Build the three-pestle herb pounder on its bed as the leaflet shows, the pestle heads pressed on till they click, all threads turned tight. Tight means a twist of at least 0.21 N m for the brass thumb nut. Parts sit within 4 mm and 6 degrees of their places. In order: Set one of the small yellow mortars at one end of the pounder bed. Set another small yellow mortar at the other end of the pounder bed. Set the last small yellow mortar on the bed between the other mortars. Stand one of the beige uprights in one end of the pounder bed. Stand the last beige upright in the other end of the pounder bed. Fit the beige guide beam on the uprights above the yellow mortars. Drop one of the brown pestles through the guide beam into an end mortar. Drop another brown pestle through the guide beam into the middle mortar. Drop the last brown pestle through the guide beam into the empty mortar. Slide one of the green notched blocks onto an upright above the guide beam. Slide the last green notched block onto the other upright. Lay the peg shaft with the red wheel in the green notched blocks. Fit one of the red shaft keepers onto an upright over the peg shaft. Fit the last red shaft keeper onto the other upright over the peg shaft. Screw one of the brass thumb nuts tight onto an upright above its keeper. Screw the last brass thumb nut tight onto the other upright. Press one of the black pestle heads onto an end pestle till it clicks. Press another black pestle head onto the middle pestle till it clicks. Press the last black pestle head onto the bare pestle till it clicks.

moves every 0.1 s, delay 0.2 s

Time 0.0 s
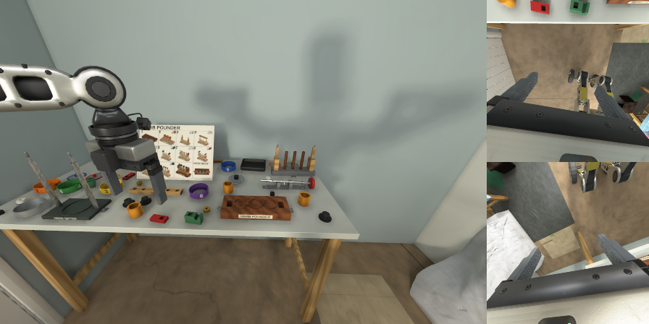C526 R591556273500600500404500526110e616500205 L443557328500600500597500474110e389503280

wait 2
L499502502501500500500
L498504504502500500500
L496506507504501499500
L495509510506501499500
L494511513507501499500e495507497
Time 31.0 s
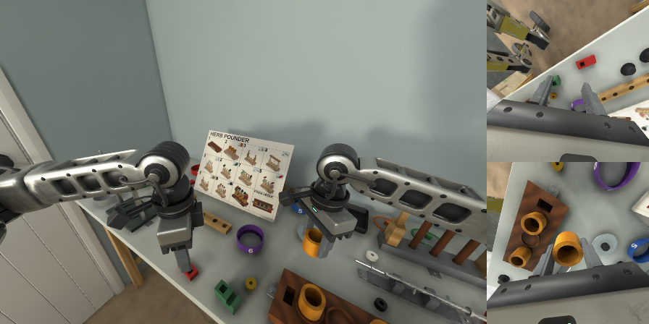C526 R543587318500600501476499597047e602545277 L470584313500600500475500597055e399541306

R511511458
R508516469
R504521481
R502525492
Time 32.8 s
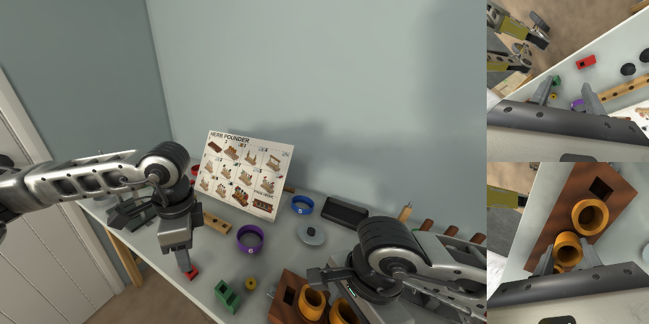C526 R550606293500600500476500597047e614554261 L470584313500600500475500597055e399541306

R500504500
hold
hold
R500503500500500500510 L494499504
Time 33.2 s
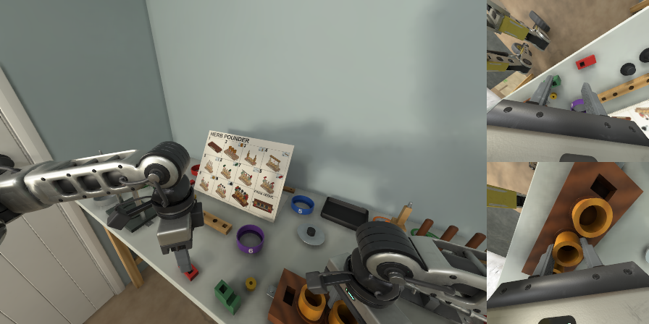C526 R550608293500600500476500597047e614555260 L470584313500600500475500597055e399541306

R500501500500500500508 L489498508
R500490500 L486498509
R500478500 L487499508
R502471502500501500500 L491501506
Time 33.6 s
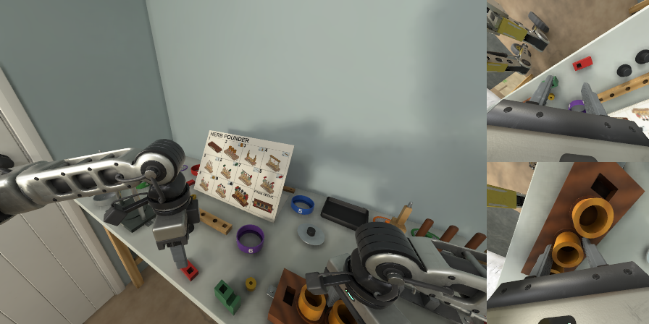C526 R550608293500600500476500597055e614555260 L466584315500600500475500597055e397541304

R505468505500502500500 L495502504
R515468512500505500500 L498502502
R526470519500509500471
R534473525500512500500
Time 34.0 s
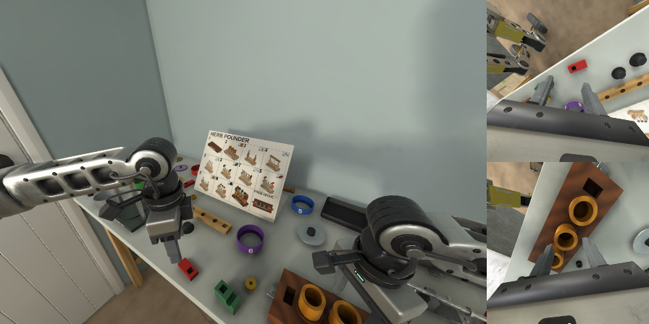C526 R551595294500600500478500597055e615550261 L463584317500600500475500597055e394541301

R537476528500513500500 L500500499
R539478530500514500500
R540480531500515499500
R541481531500515499500
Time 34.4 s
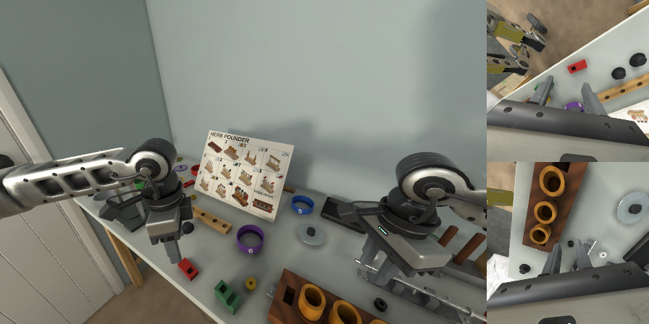C526 R566584305500600500496500600026e618544257 L463584317500600500475500597055e394541301

R541483532500515500500
R541485532500516500500e497488507
R541486532500516499500e494480509
R542486532500515499500e492482512
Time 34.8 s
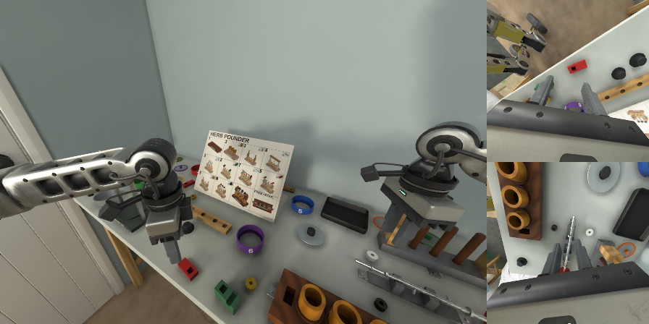C526 R584576319499600500519501598026e618540257 L463584317500600500475500597055e394541301

R542488533501514499500e489486515
R541491532501513499500e486492518
R538493530501511499500e483492521
R532498525500509499500
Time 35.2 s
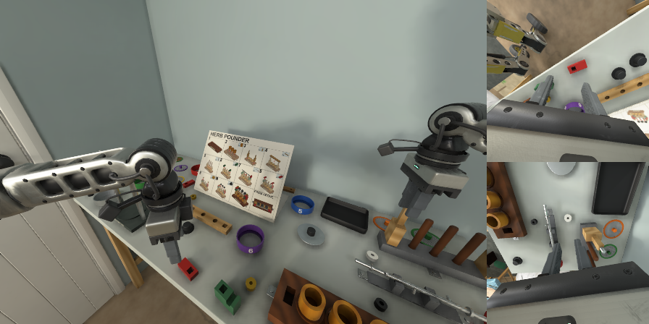C526 R602570332499600500540501592026e615533263 L463584317500600500475500597055e394541301

R526501521500506499500
R516505514501504499500
R508506507501502499500
R503505503
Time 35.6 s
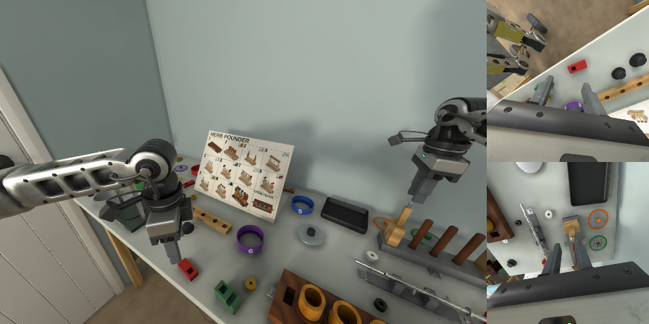C526 R615570342499600499551501586026e607530272 L463585317500600500475500597055e394541301

hold
hold
hold
hold
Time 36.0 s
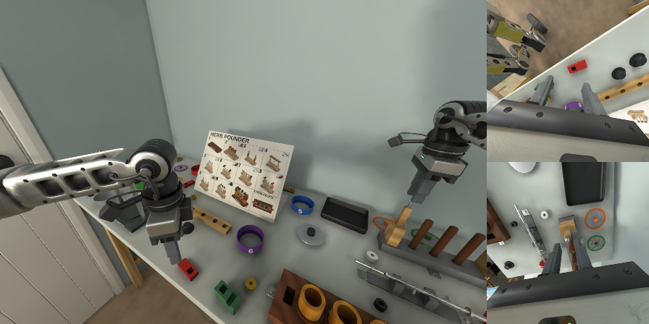C526 R616571343500600500552500586026e606531273 L463585317500600500475500597055e394541301

R500512500
R500523500499500500500
R500530500
R500530500
R500523500
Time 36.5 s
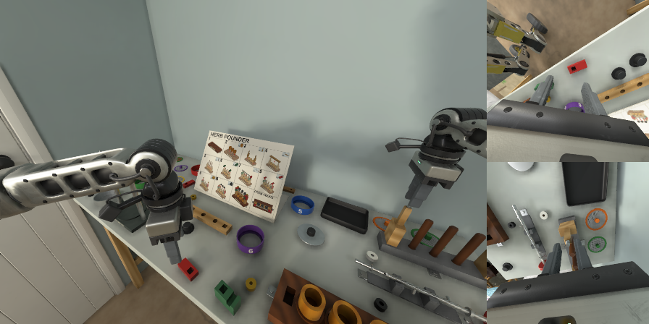C526 R616576343500600500552500586026e606533273 L463584317500600500475500597055e394541301

R500515500
R500509500
R500505500500500500474
R500502500
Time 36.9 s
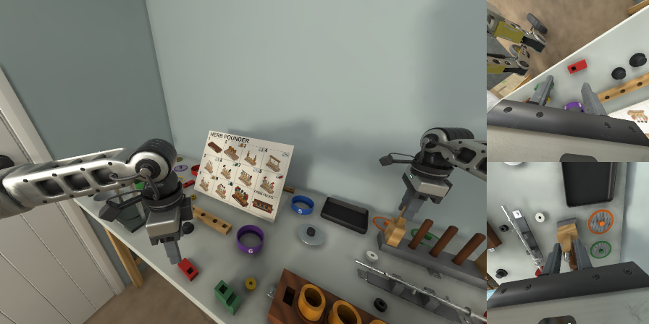C526 R616586343500600499552501586026e607538272 L463584317500600500475500597055e394541301

R500501500
R500501500
hold
hold
hold
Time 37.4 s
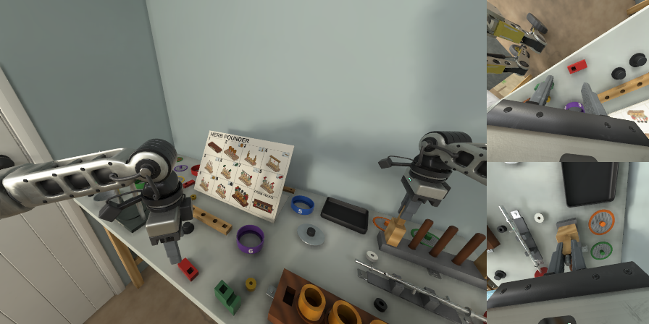C526 R616587343500600499552500586014e607539272 L463585317500600500475500597055e394541301

hold
R500490500
R500478500
R500465501
R500459500
R499462500
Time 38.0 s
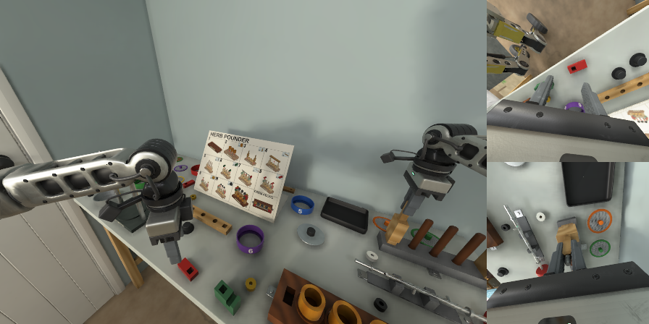C526 R616581343500600499552501586014e607536273 L463584317500600500475500597055e394541301

R496469498
R487477494
R476482490
R464487485 L500500500
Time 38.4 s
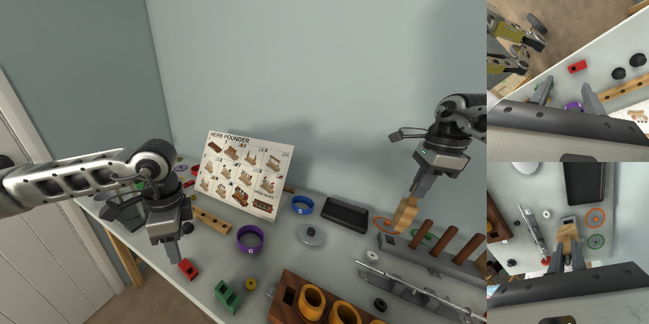C526 R615566343500600499552501586014e605529274 L463585317500600500475500597055e394541301

R456489481e512494486
R451493479e510487485
R450495479e506488489
R449497479500500501500e503494495
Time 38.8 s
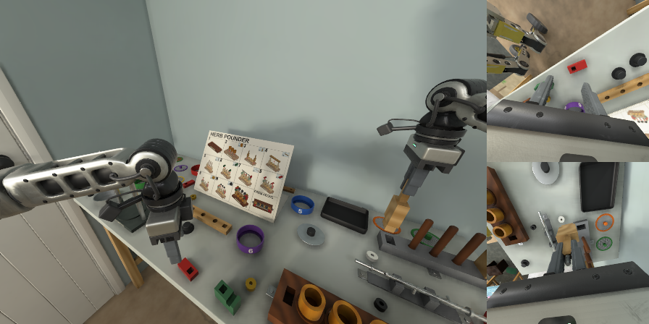C526 R599561336501600500551500586014e609527269 L463584317500600500475500597055e394541301

R449499479e500491497
R449500479e497490500
R449500479e494494505
R449501479e492495508
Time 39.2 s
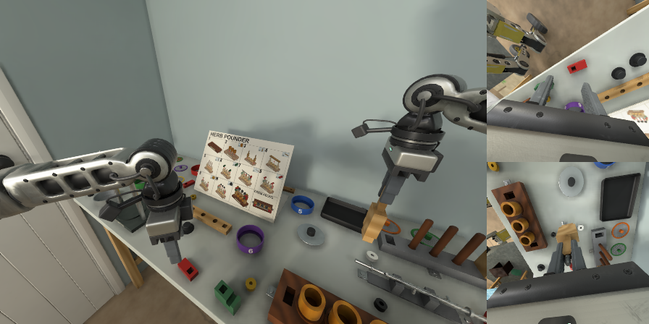C526 R577560327500600500551500586014e611522266 L463584317500600500475500597055e394541301

R449502479
R450503479500500500500
R450504479
R451505480
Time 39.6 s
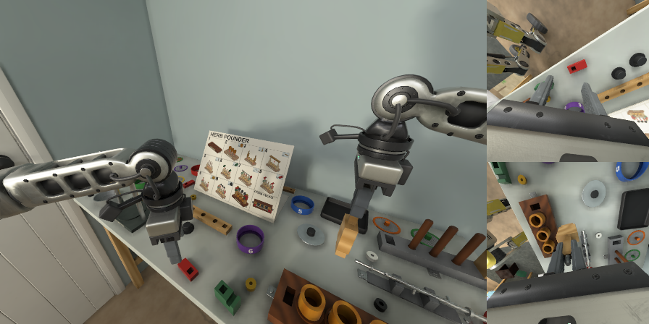C526 R555560318500600500551500586014e608520269 L463585317500600500475500597055e394541301

R453507481
R460509483
R468511486
R480515491
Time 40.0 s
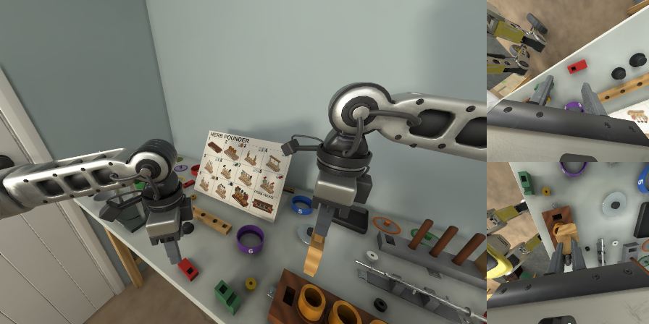C526 R535563309501600500551500586014e599518276 L463585317500600500475500597055e394541301

R490519496
R497524499
R499526500
R500521500e501507501
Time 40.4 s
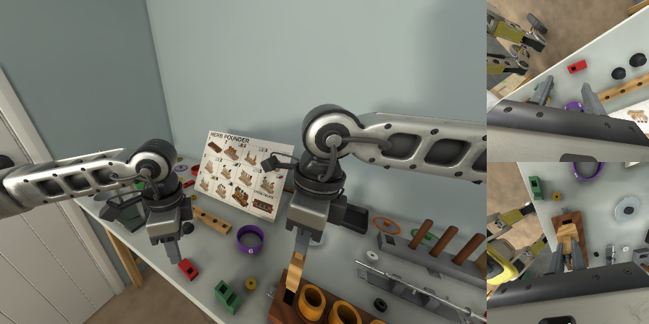C526 R527570306500600500551500586014e594520280 L463585317500600500475500597055e394541301

R500513500
R500505500
hold
hold
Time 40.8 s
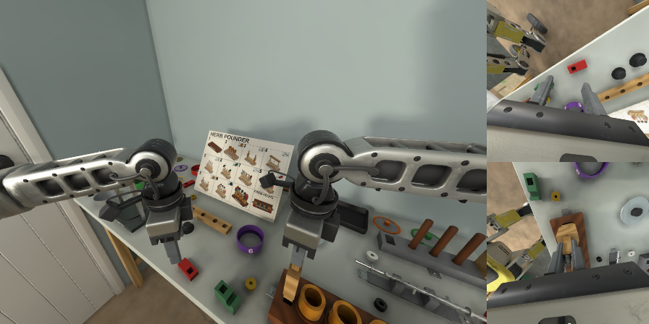C526 R527578306500600500552500586014e594523281 L463584317500600500475500597055e394541301

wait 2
R501505500
R501510500
R500512500
R499510500
R500511500
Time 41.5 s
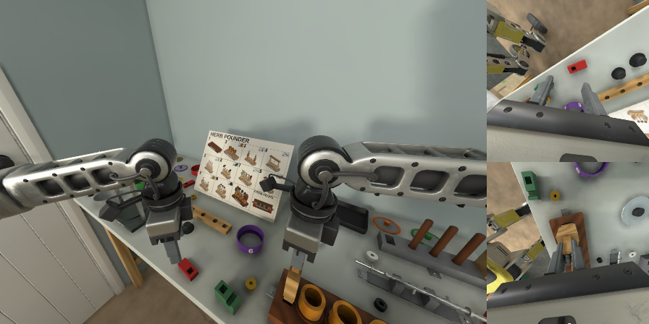C526 R527580306500600500551500586014e595525281 L463584317500600500475500597055e394541301

R500512500
R500511500
R500509500
R500505500
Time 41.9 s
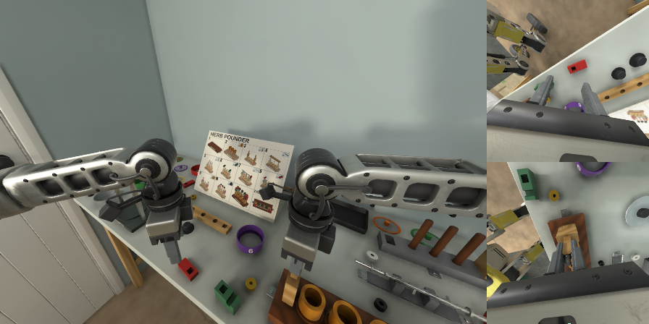C526 R527585306500600500552500586014e595527282 L463584317500600500475500597055e394541301

hold
hold
R500503500499500500510
R500503500499500500508
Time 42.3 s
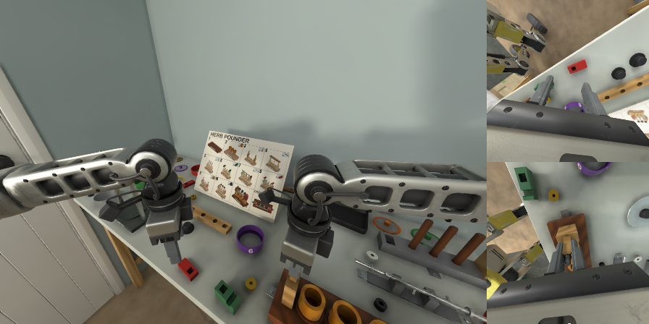C526 R527587306500600500552500586014e595529282 L463584317500600500475500597055e394541301

hold
hold
R500493500
R500482500
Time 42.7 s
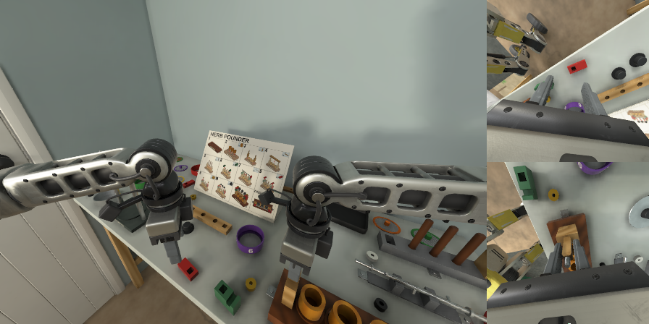C526 R527588306500600499552501586022e594529282 L463584317500600500475500597055e394541301

R500472500
R500467500
R504469501500500499500
R510475501
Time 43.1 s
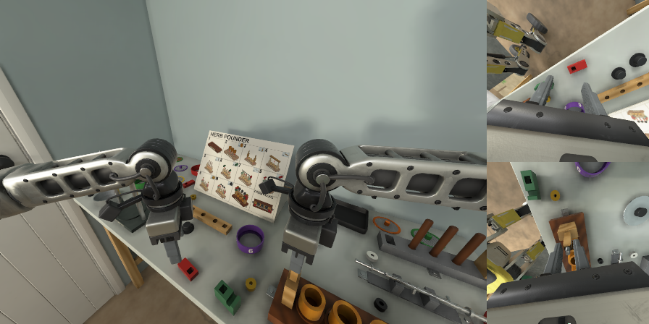C526 R527579306500600499552501586022e595526281 L463584317500600500475500597055e394541301

R522482502500500499505
R536486503499500499500
R547489505499500498500
R554492505499500497500
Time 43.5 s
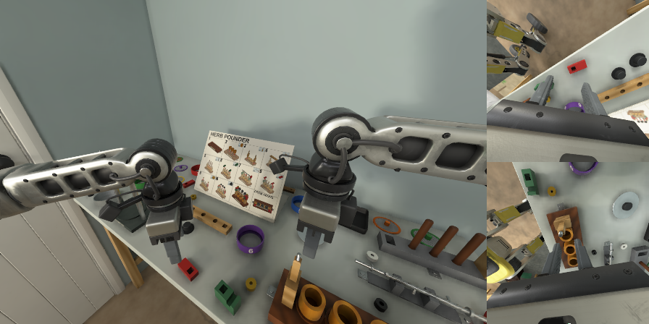C526 R534569307502600499551500586027e597521278 L463584317500600500475500597055e394541301

R556494505498500497500e527500472
R557495505498500497500
R557495506498500497500
R557497506498500497500
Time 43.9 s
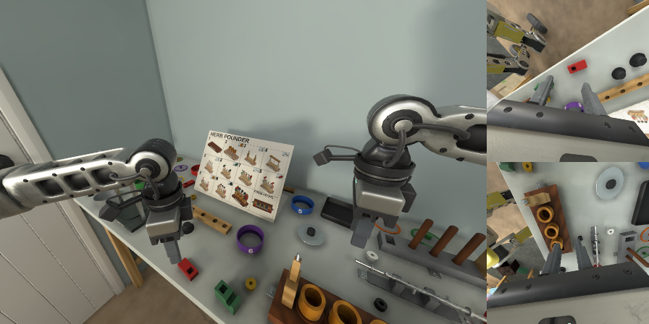C526 R557566309505600497551500586027e609521267 L463584317500600500475500597055e393541301

R556498505498500497500e514499478
R557498505498500496500e511494479
R557498505499500496500e509497482
R557499505499500496500e508503486
